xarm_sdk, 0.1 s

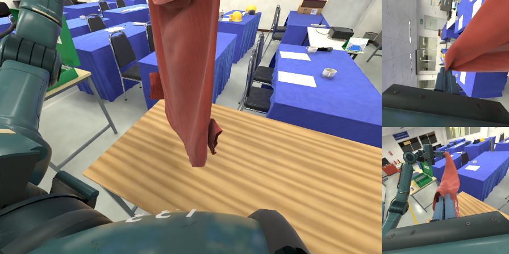R 430 152 1444, 52 79 -33, 83 -56 -4, 3. L 666 472 1457, 97 -16 -20, -18 13 -97, 4. Base. Head 25 45. Camera 103 34 1423, 64 30 -71, 42 -91 0
right.set_servo_cartesian([429.6, 151.9, 1443.6, -172.2, -70.7, 48.6])
right.set_gripper_position(20)
left.set_servo_cartesian([666.2, 472.2, 1457.3, -101.8, 5.8, -100.6])
left.set_gripper_position(29)
base.move(0.0, 0.0, 0.0)
head.move(25.1, 45.0)

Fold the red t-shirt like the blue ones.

right.set_servo_cartesian([421.3, 139.8, 1429.5, -167.2, -66.0, 43.6])
right.set_gripper_position(0)
left.set_servo_cartesian([676.6, 444.5, 1441.8, -103.4, 9.6, -102.5])
left.set_gripper_position(0)
base.move(-0.1, 0.2, 0.0)
